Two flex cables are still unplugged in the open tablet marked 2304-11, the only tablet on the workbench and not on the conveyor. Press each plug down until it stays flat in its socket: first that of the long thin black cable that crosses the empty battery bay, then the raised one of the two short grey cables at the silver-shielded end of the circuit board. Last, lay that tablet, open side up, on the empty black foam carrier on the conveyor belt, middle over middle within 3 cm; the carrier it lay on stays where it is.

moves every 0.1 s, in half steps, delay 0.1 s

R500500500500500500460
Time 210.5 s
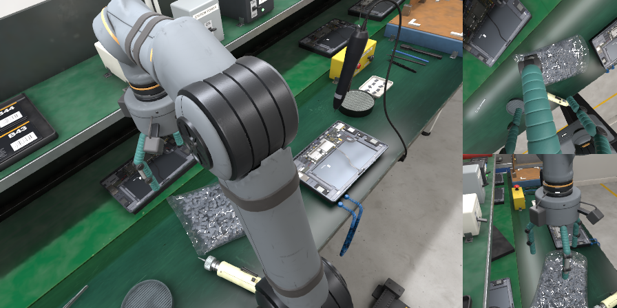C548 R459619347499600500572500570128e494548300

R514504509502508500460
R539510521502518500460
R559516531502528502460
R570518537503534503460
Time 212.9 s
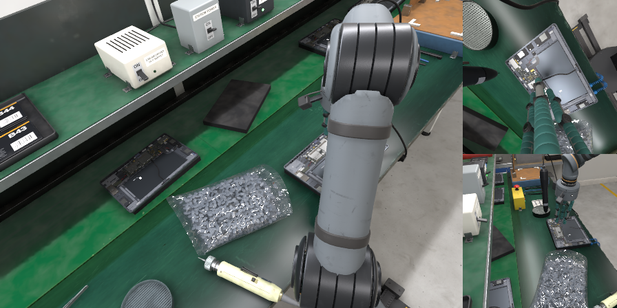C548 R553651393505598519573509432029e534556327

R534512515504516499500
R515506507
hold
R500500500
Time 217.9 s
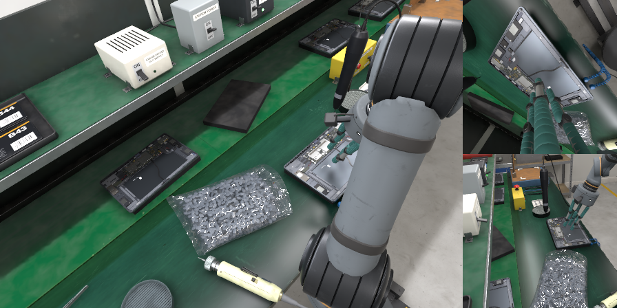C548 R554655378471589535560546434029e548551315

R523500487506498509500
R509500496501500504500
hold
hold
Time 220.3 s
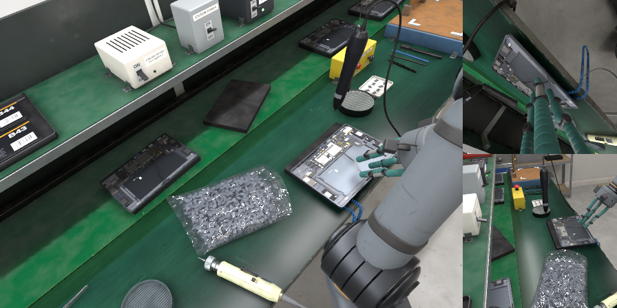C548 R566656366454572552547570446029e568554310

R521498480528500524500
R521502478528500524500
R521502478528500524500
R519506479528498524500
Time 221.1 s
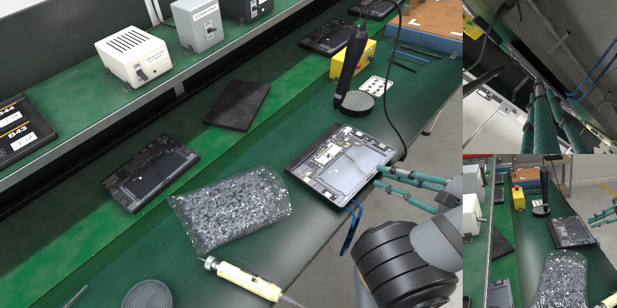C548 R573659359437527572518596479029e608581303

R500530498526500524500
R500526500521500519500
R500518500516500514500
R500510500509500508500
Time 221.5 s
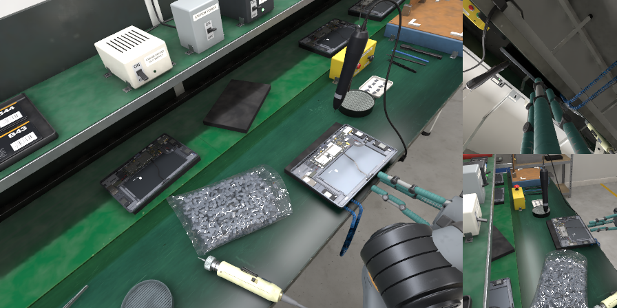C548 R573665359434505575504600496029e618602303

hold
R500502500500500500500
hold
hold
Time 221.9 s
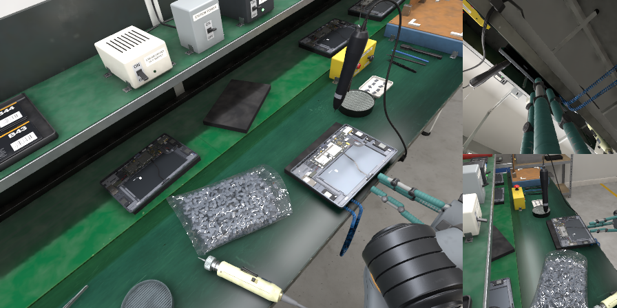C548 R573665359434503575502600498029e619604303

hold
R492502509500504500500
R486504517500506500500
R483504521
R484500519
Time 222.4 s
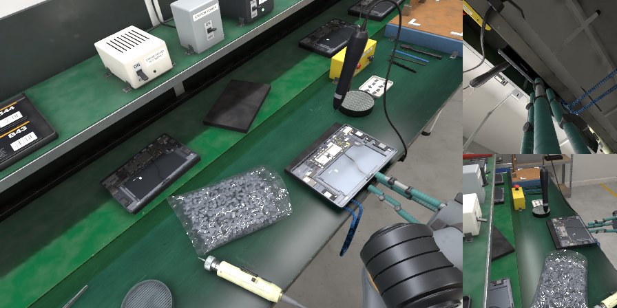C548 R571666361436503577502600498029e617605305

R484500519
R486500517
R492500510
hold
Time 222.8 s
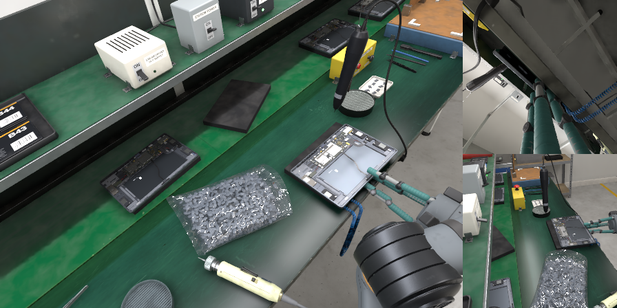C548 R568666365436503576502600497029e615605308

R500500500
hold
R500500500500502500470
hold
R500500500500500500500
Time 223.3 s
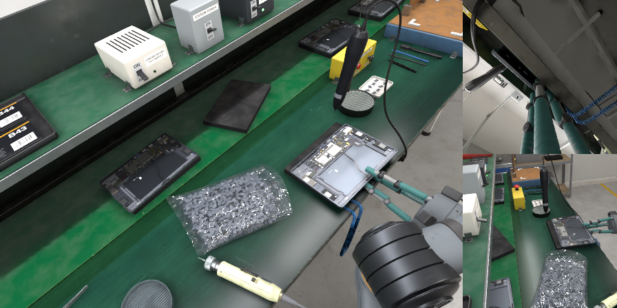C548 R568666365436503577502600497025e615605308

hold
hold
hold
hold
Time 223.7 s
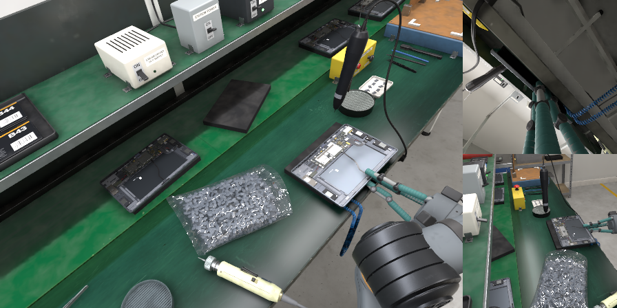C548 R568666366436503577502600498014e615605308

hold
R500496498
R498484498
R495470495
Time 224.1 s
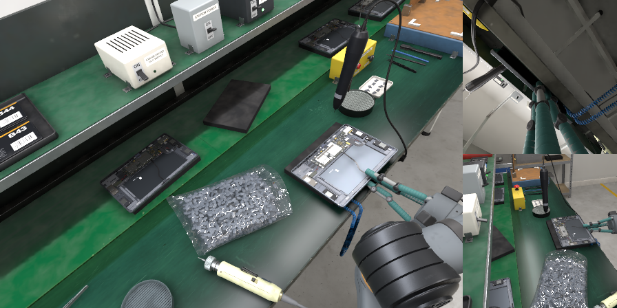C548 R568665365436504577503600497013e614603308

R486464489
R479466483
R484480488
R495492495
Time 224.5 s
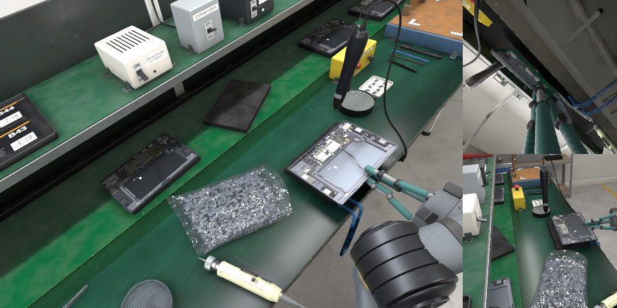C548 R565659363437505577503600496013e613596306

hold
hold
hold
hold
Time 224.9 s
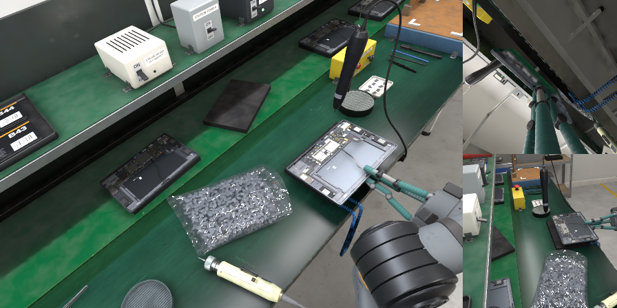C548 R564658363436504577503600497013e613596306

hold
hold
R471488490
R443478480
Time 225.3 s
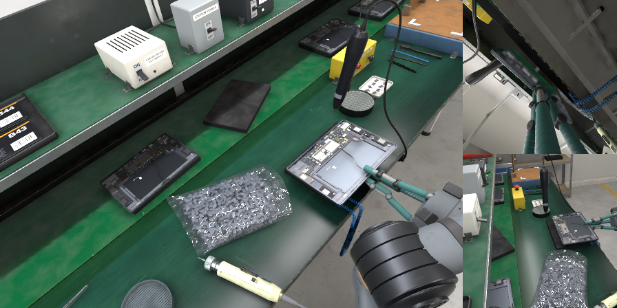C548 R562658362436504577502600497013e612596305

R422470483
R413468496500498500500
R415474525
R425480554500496500500
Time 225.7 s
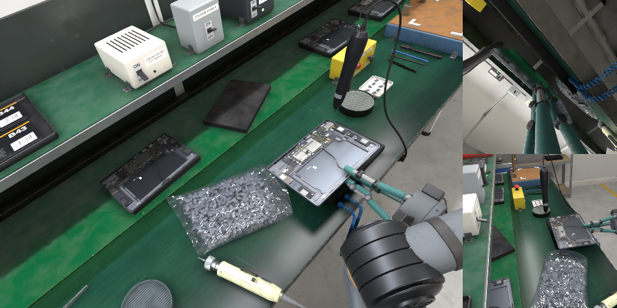C548 R546652361437506578504600496013e604590308

R435486574498496500500
R442488582498500500500
R445488584500502498500
R449490585
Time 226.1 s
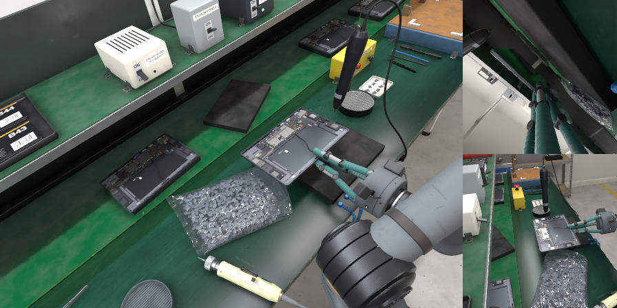C548 R532649377436508577505600493013e584584326

R451490588500500500500
R454492590498502500500e387484531
R456494591497502497500
R458494591495502495500
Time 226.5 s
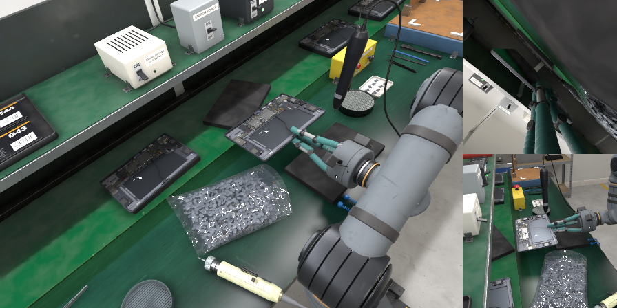C548 R521648397436511576507599492013e561581336

R467498597493502494500
R471500598493502492500
R469504589495504495500
R467508579497504497500
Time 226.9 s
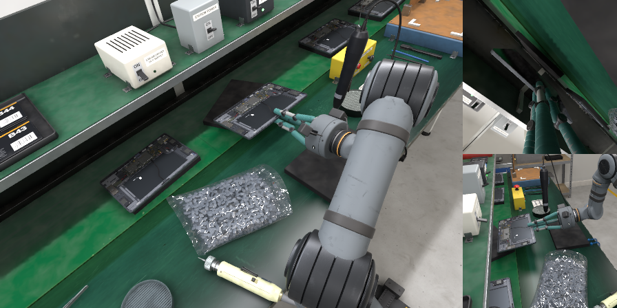C548 R513648417437519575512598485013e548579343

R468512563498502498500
R471512549
R482508529502502500500
R495502513
